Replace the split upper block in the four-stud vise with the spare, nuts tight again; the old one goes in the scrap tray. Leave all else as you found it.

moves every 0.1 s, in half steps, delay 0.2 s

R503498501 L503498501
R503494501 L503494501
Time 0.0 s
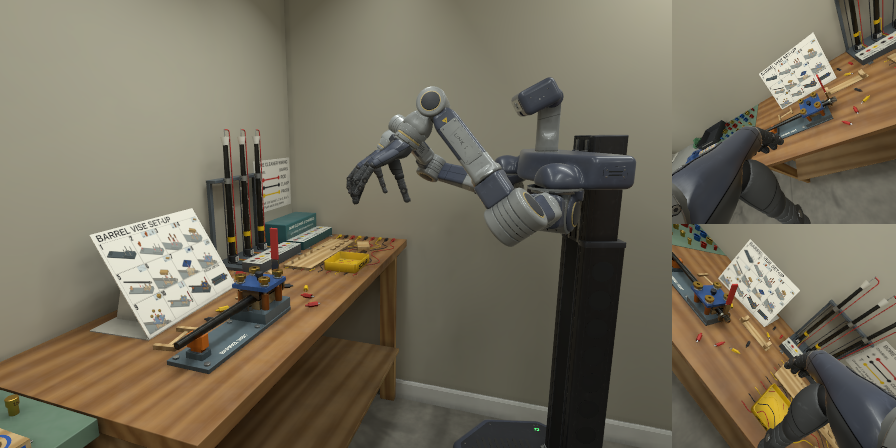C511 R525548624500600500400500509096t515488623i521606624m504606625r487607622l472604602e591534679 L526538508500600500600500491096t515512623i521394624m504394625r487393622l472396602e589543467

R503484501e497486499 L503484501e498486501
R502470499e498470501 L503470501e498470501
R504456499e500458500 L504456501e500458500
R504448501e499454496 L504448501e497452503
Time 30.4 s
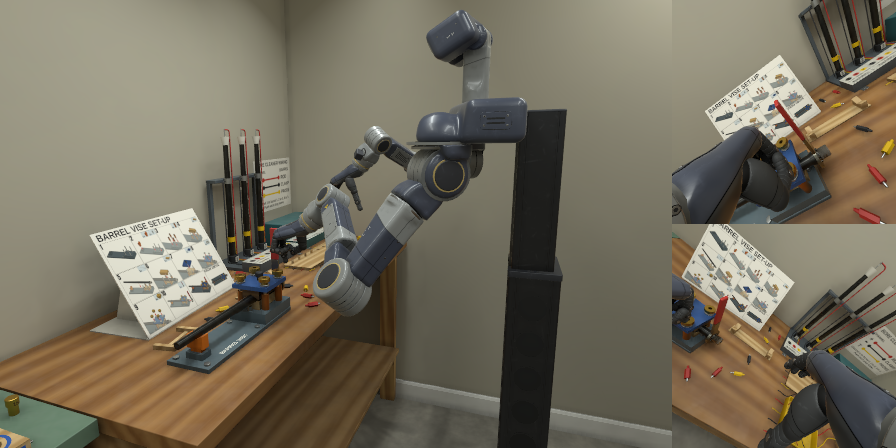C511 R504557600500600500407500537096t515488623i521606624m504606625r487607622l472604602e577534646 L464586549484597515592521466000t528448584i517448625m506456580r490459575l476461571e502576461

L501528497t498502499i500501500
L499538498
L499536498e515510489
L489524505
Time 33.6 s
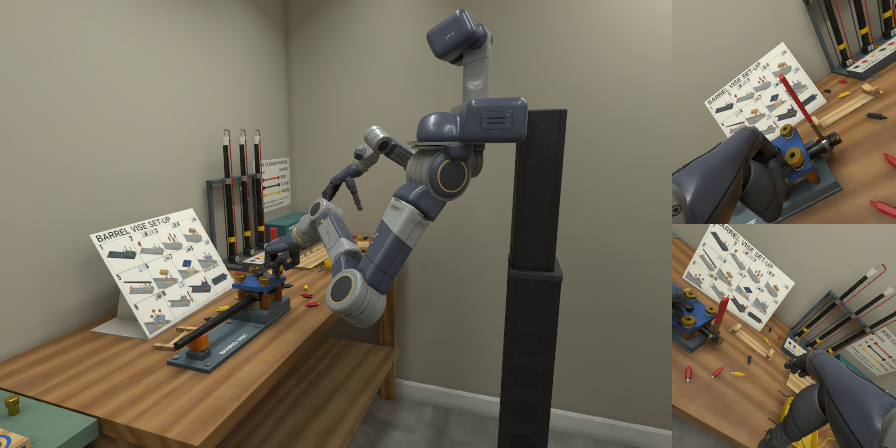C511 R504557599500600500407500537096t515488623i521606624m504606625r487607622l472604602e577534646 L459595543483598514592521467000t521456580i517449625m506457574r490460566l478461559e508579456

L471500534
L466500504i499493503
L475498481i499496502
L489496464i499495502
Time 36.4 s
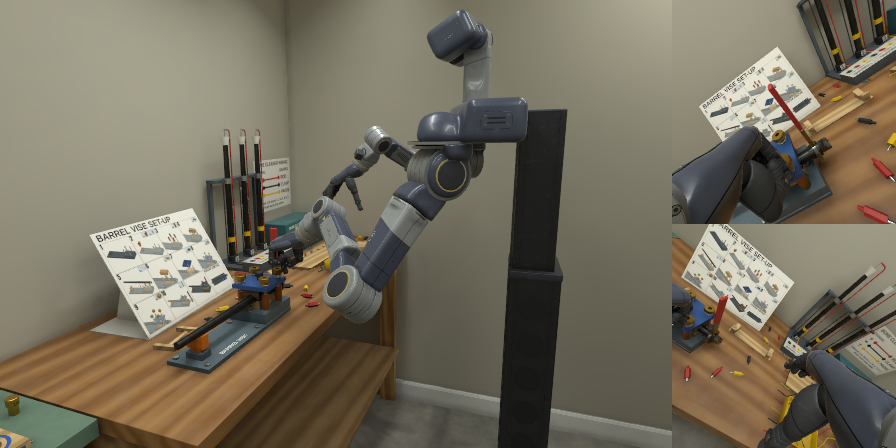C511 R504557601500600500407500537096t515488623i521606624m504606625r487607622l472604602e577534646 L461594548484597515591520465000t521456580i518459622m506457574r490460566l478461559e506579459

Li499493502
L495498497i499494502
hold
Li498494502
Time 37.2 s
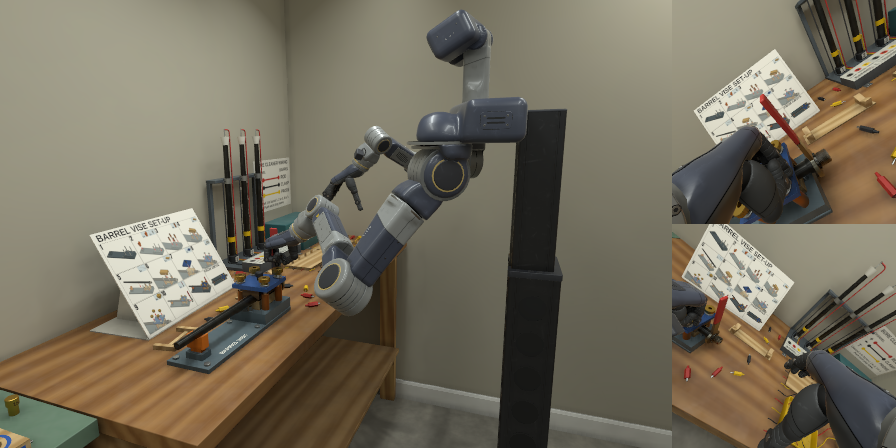C511 R504557600500600500407500537096t515488623i521606624m504606625r487607622l472604602e577534646 L457594553484597516591521465000t521456580i517451625m506457574r490460566l478461559e503577463

L503498457
L518498459
L531498471i500505499
L537498491i501506498
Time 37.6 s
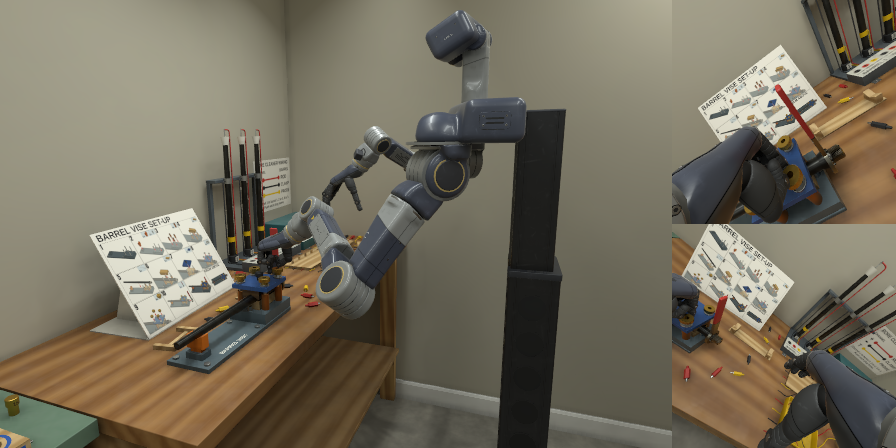C511 R503558601500600500407500537096t515488623i521606624m504606625r487607622l472604602e577534646 L454594547484597516592521465000t521456580i516445627m506457574r490460566l478461559e505577458

L533500511i501507498
L524500528i501507498
L513500542i501506498
L492500542i499500500
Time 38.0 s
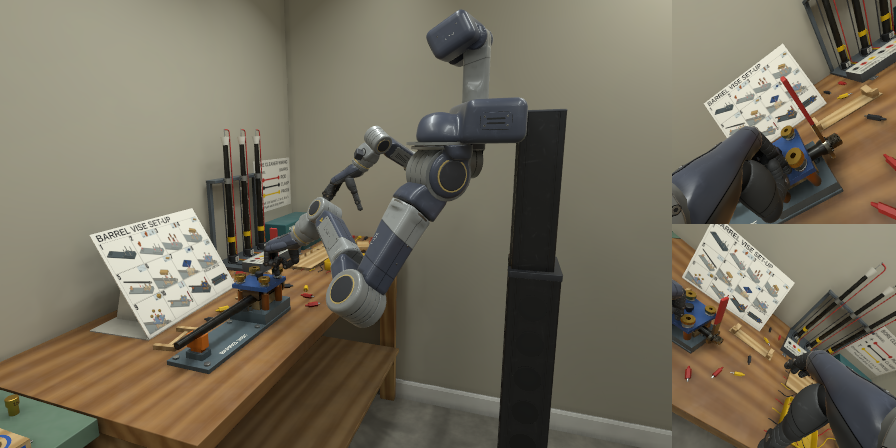C511 R504557600500600500407500537096t515488623i521606624m504606625r487607622l472604602e577534646 L459594543484597515592521466000t521456580i517451625m506457574r490460566l478461559e509580455

L479500534i499496501
L470498518i499495502e475482514
L470498497i499494502e483486499
L476498478i499496502e498494486
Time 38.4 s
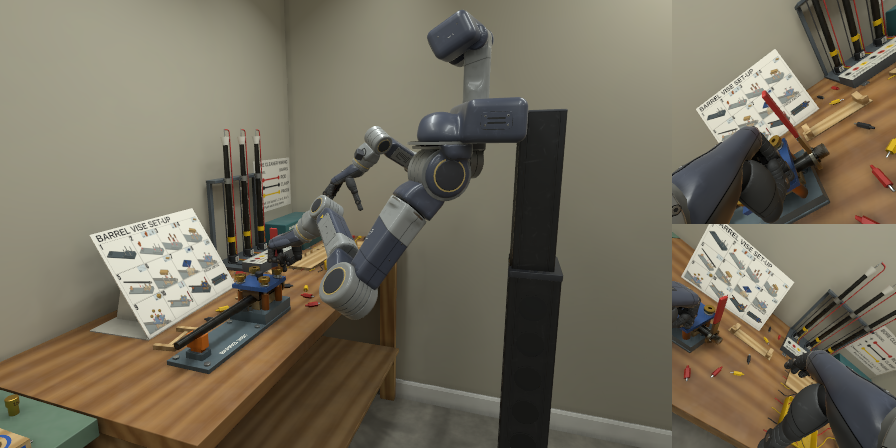C511 R504558601500600500407500537096t515488623i521606624m504606625r487607622l472604602e577534646 L459594552484598515591520465000t521456580i518459622m506457574r490460566l478461559e504578462

L487498466i499498501
L501498458
L517500461i500501500
L530500470
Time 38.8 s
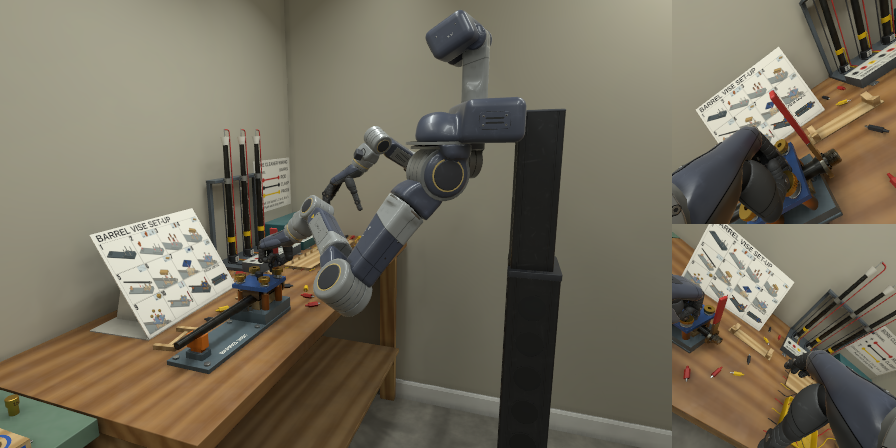C511 R504558601500600500407500537096t515488623i521606624m504606625r487607622l472604602e577534646 L454594551484597515592521465000t521456580i517449626m506457574r490460566l478461559e503576460

L536500487i500503499
L533500504i500504499
L526500521i500504499
L514500538e478492524
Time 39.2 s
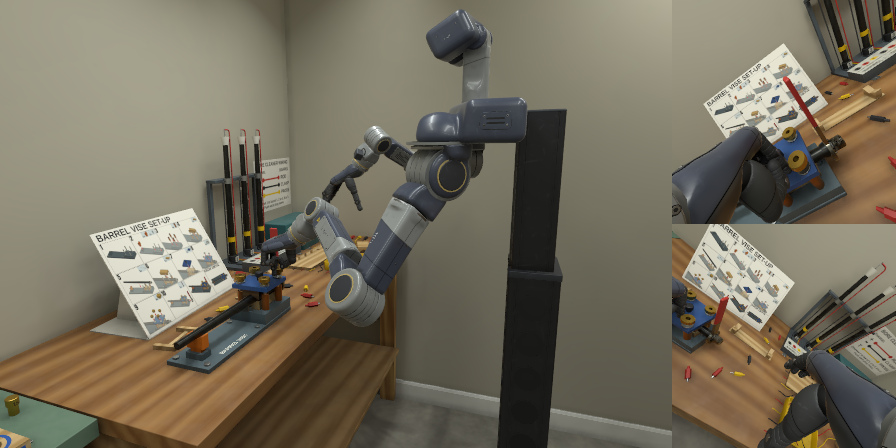C511 R504557600500600500407500537096t515488623i521606624m504606625r487607622l472604602e577534646 L458593543484597516592521466000t521456580i517449626m506457574r490460566l478461559e509580455

L498500540
L482500535
L471500522i499495502
L468500504i499494502
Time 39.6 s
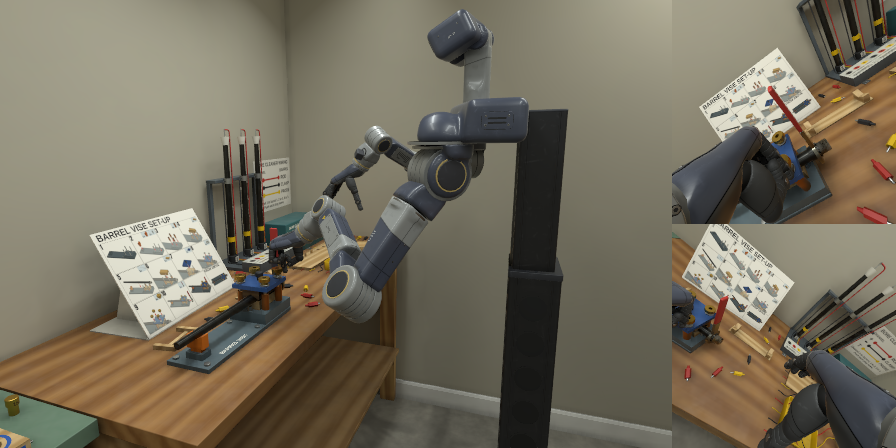C511 R504557600500600500407500537096t515488623i521606624m504606625r487607622l472604602e577534646 L461593550484597516591521465000t521456580i518458622m506457574r490460566l478461559e506579460

L469500495i499494502
L471500494i499495501
L471502501i499495501
L465502509i500498501
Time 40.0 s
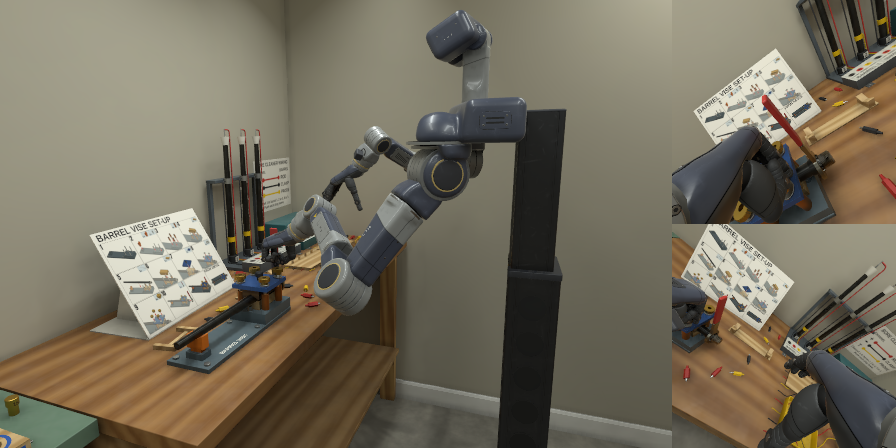C511 R504558601500600500407500537096t515488623i521606624m504606625r487607622l472604602e577534646 L455594553484598515592520465000t521456580i517454624m506457574r490460566l478461559e502576463

L457504522e472476517
L444504536i500499500
L446500529i500501500
L456498506
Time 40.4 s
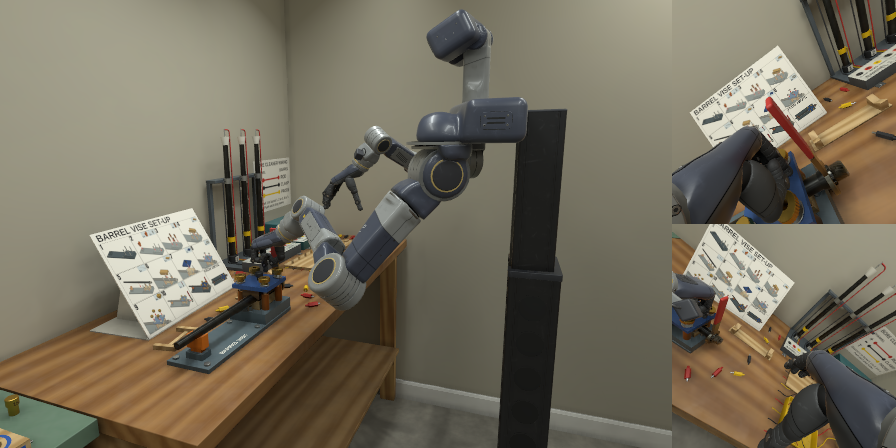C511 R504557600500600500407500537096t515488623i521606624m504606625r487607622l472604602e577534646 L447595555484598515592520465000t521456580i517451625m506457574r490460566l478461559e499573465

L469498480i499493503
L482498464i499495502
L496500453i499497501
L513500454
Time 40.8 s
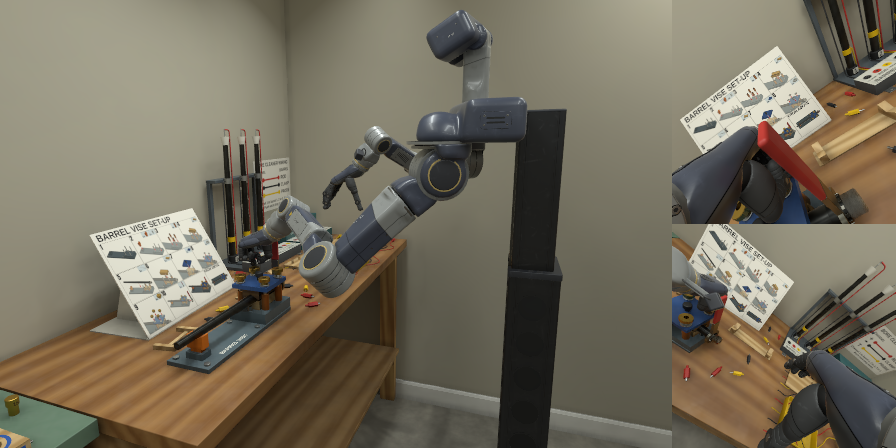C511 R504558601500600500407500537096t515488623i521606624m504606625r487607622l472604602e577534646 L438595560484598516591520465000t521456580i518453624m506457574r490460566l478461559e495569469

L527500464i500503499e516512472
L536500480i501507498e515510481
L538500501i501508498
L531498520i501506498
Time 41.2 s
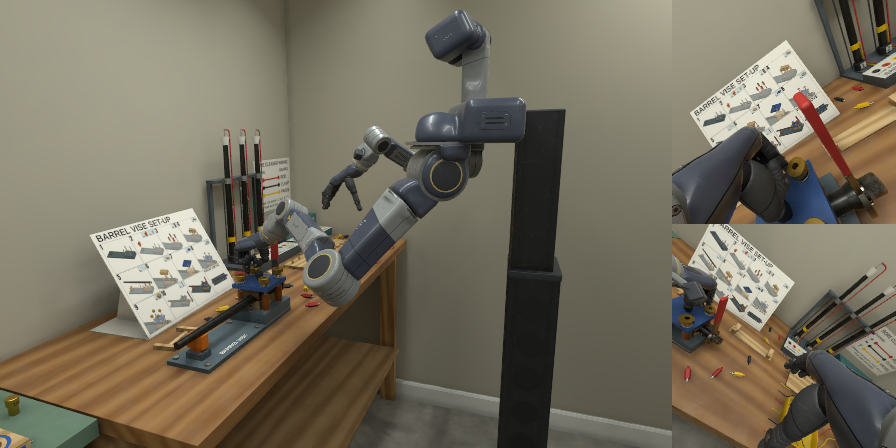C511 R503558600500600500407500537096t515488623i521606624m504606625r487607622l472604602e577534646 L438595551484597516592521466000t521456580i516445626m506457574r490460566l478461559e498572462

L520498536i501504499
L507500550i500502499
L488500543i500498501
L475500529i499496502
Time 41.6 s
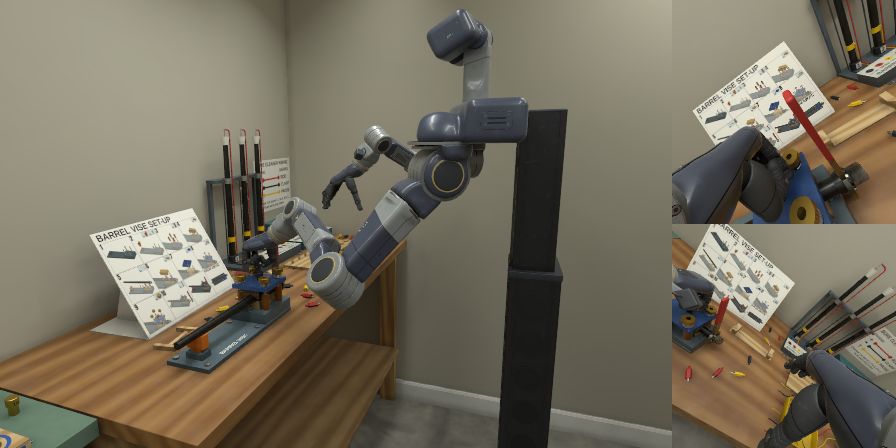C511 R504557599500600500407500537096t515488623i521606624m504606625r487607622l472604602e577534646 L443595553484597516592520466000t521456580i518458622m506457574r490460566l478461559e499573464

L471500507i499494503
L471498488i499495502
L480496471i499495502
L491498457i499495502e506502471
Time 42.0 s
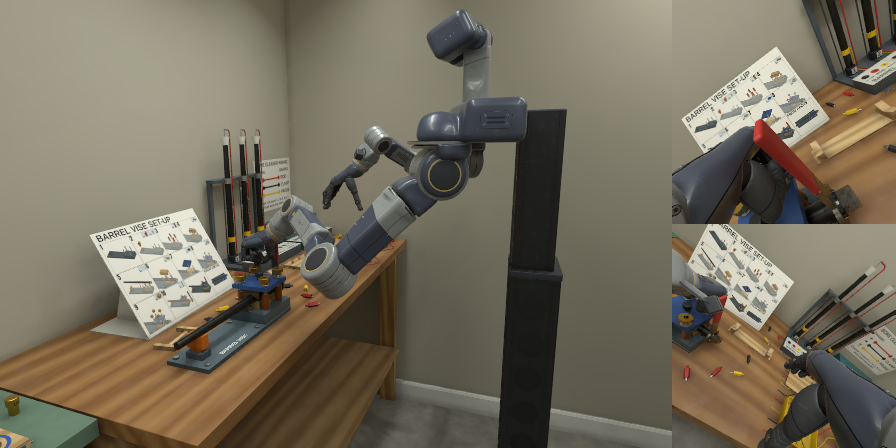C511 R504558601500600500407500537096t515488623i521606624m504606625r487607622l472604602e577534646 L439595561484598515591520465000t521456580i518457623m506457574r490460566l478461559e495570470

L506500452i499498500e512506465
L522500457
L533500473i500503499
L539498492i500505499
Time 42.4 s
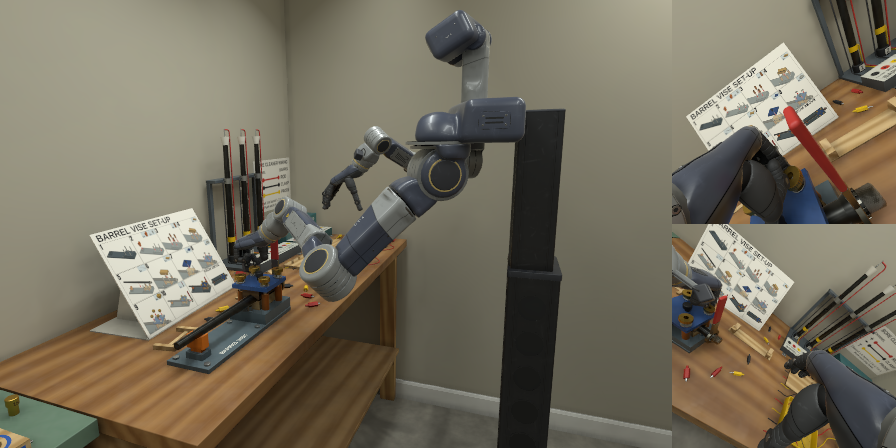C511 R504558601500600500407500537096t515488623i521606624m504606625r487607622l472604602e577534646 L436594554484597516591521465000t521456580i516446626m506457574r490460566l478461559e496570465

L535498512i500504499
L524500530i500504499
L514500544
L496498547
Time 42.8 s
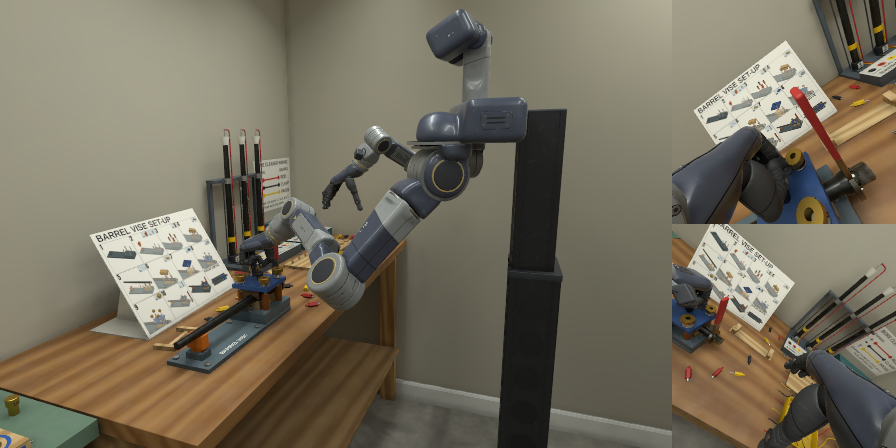C511 R504557600500600500407500537096t515488623i521606624m504606625r487607622l472604602e577534646 L442594550484597515592521466000t521456580i517450625m506457574r490460566l478461559e499573462

L487498533
L490500514
Li498493503
Li499495502
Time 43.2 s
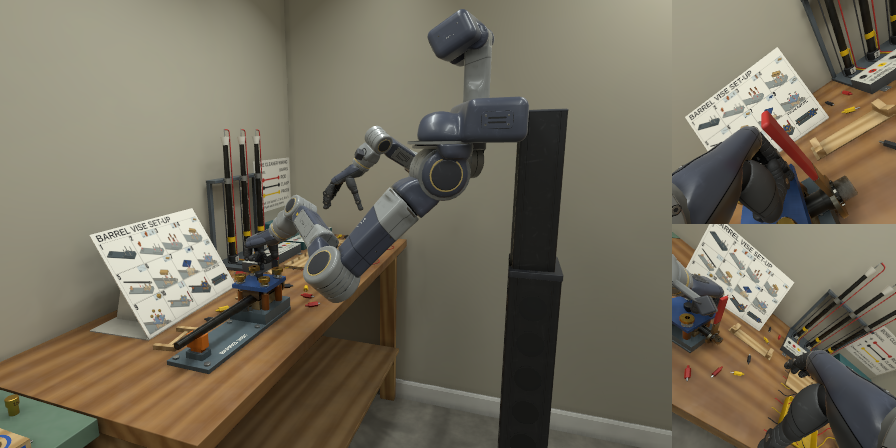C511 R504557600500600500407500537096t515488623i521606624m504606625r487607622l472604602e577534646 L443594558484597516591520465000t521456580i518459622m506457574r490460566l478461559e496571468

Li498494502
L492498496i499494502
L479498500
L471498494
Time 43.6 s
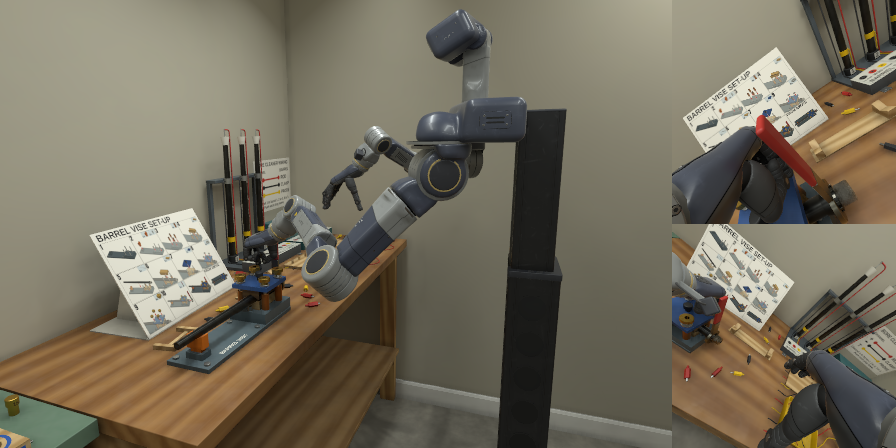C511 R504557600500600500407500537096t515488623i521606624m504606625r487607622l472604602e577534646 L442595560484597516591520465000t521456580i517454624m506457574r490460566l478461559e496571469

L474498479i499495501e492490488
L487498466
L501498458
L517498459i500502500
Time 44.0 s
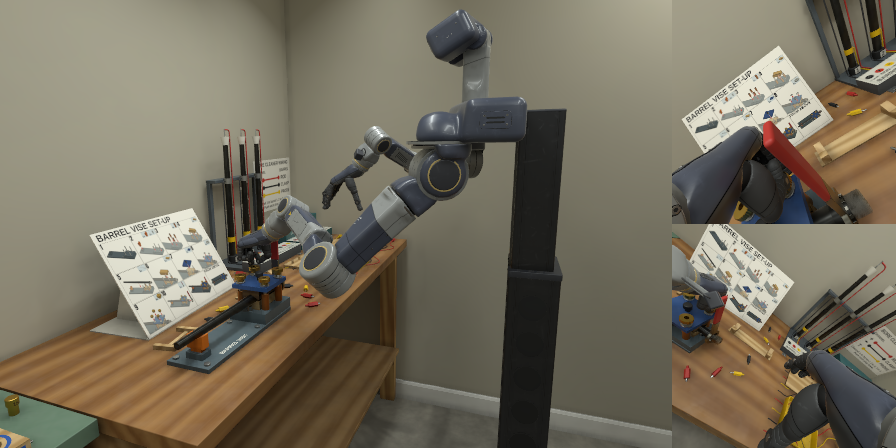C511 R504558601500600500407500537096t515488623i521606624m504606625r487607622l472604602e577534646 L437594559484598515591520465000t521456580i517448626m506457574r490460566l478461559e495569469

L532498467
L537500484i500503499
L535500504i500504499
L527500521i500505499
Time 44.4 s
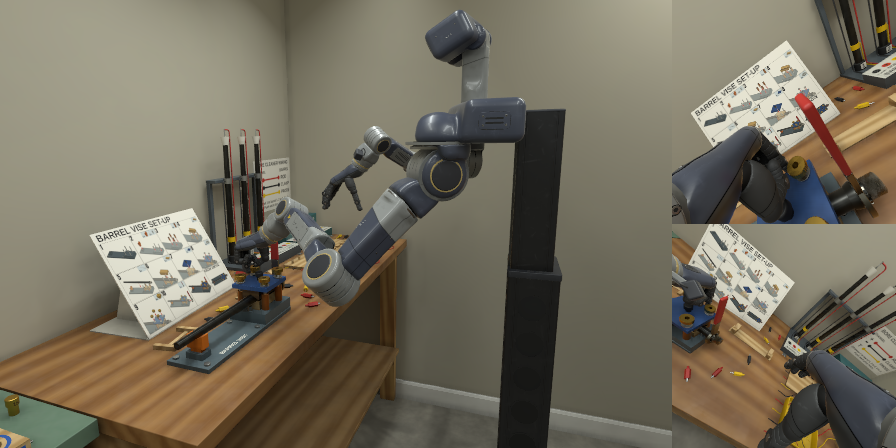C511 R504558600500600500407500537096t515488623i521606624m504606625r487607622l472604602e577534646 L438594551484597516592521466000t521456580i516444627m506457574r490460566l478461559e498572462

L520500538i501506498
L510500551
L501500563i500504499e475480535
L489498560i499498501
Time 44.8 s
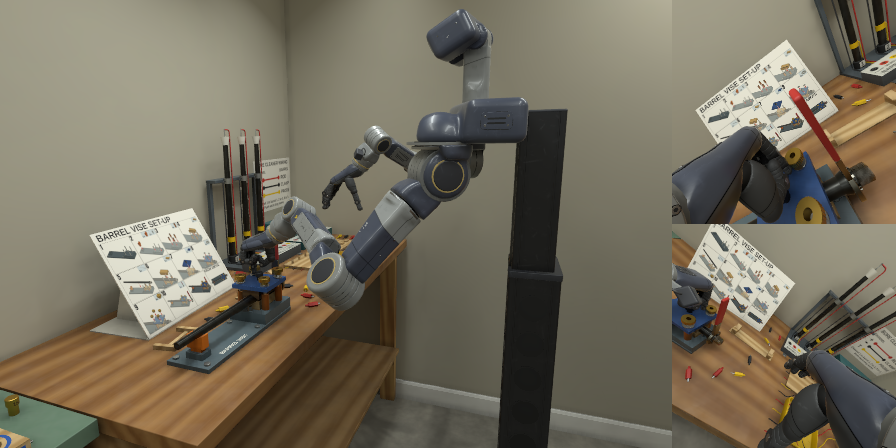C511 R503557599500600500407500537096t515488623i521606624m504606625r487607622l472604602e577534646 L441594550483598514592521468000t521456580i517450625m506457574r490460566l478461559e499573463

L469500527
L468502493i499494503
L480498471i499496502
L496496455i499496501
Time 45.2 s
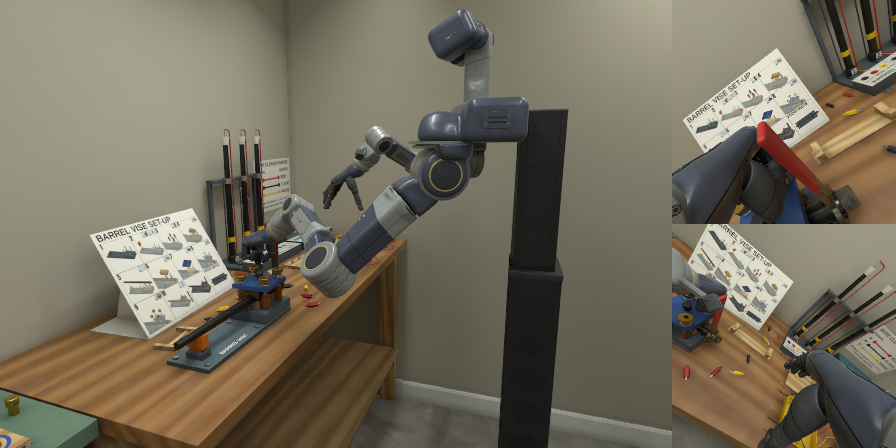C511 R504558602500600500407500537096t515488623i521606624m504606625r487607622l472604602e577534646 L439594561484598515591520465000t521456580i518459622m506457574r490460566l478461559e495569470

L510498451i499497501
L526500463
L537500478i500503499
L537500497e510508491
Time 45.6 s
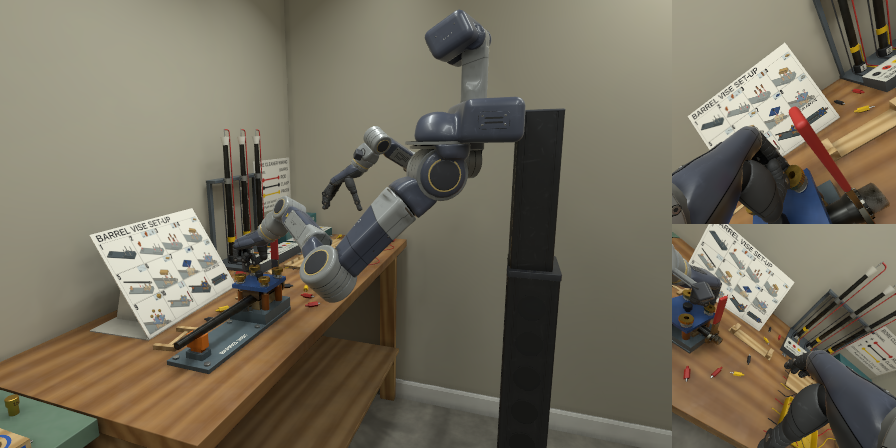C511 R503558600500600500407500537096t515488623i521606624m504606625r487607622l472604602e577534646 L436594553484597516592521466000t521456580i516448626m506457574r490460566l478461559e496571465

L532500515e499500504
L522498531i501506498
L514498546
L499498551
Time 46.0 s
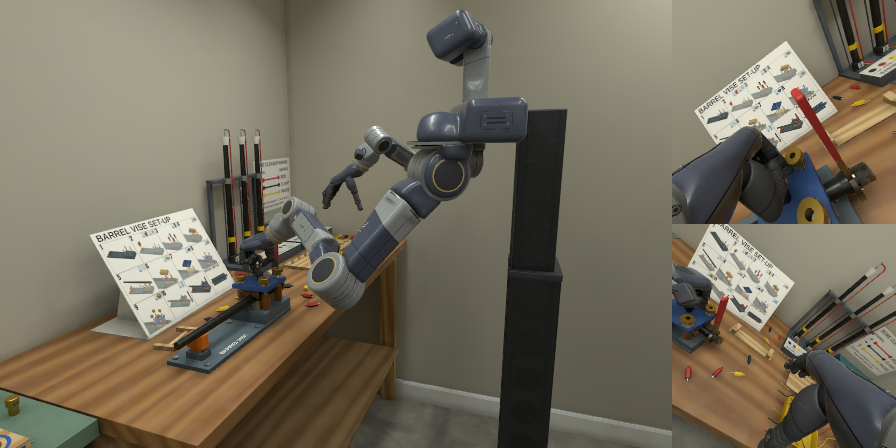C511 R504557600500600500407500537096t515488623i521606624m504606625r487607622l472604602e577534646 L441594550484597515592521466000t521456580i517449625m506457574r490460566l478461559e499573462

L481500540i499493503
L471500522
L468500499i498490504
L476500478i498492503
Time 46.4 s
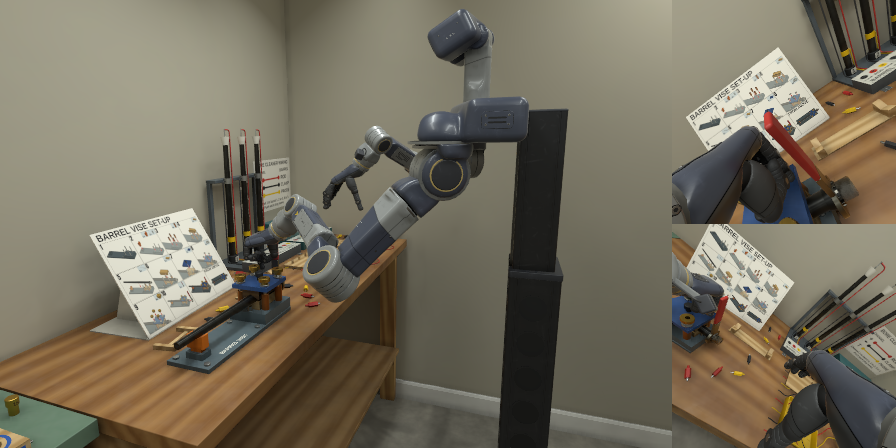C511 R504557601500600500407500537096t515488623i521606624m504606625r487607622l472604602e577534646 L442594559484598515591520465000t521456580i519461621m506457574r490460566l478461559e496571468

L488498462
L501498456i499497500e509506468
L518498459i500501499
L530500470i500502499
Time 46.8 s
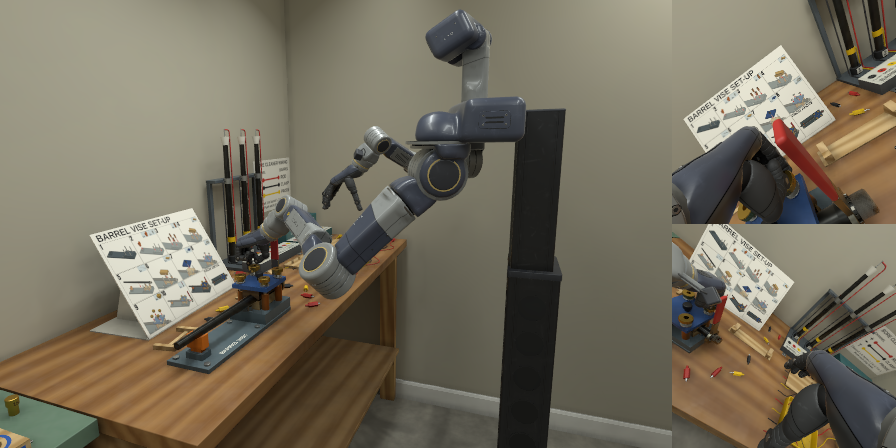C511 R504558601500600500407500537096t515488623i521606624m504606625r487607622l472604602e577534646 L436594557484597516591521465000t521456580i516447626m506457574r490460566l478461559e495570467

L536500489i500503499
L534498508
L526500521i500499500
L513500534
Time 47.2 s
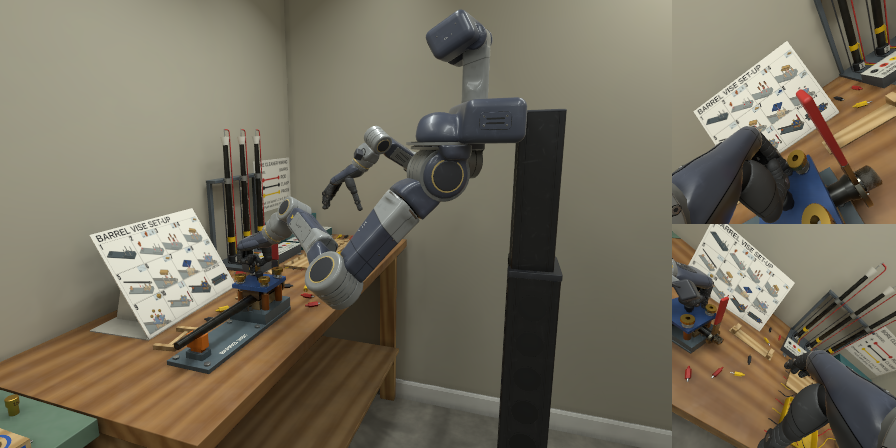C511 R504557600500600500407500537096t515488623i521606624m504606625r487607622l472604602e577534646 L440594550484597516592521466000t521456580i517452625m506457574r490460566l478461559e499573462

L496498539i499497501
L483498533i499494502
L471498522
L468498504i498493502e484482509
